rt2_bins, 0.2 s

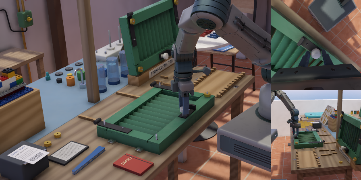R 385 117 857, 0 0 -100, -81 59 0, 40. Base. Camera -575 1304 1608, 65 -64 -40, -72 -69 -6

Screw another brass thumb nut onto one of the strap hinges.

0 128 128 128 128 128 128 163 128 128 128
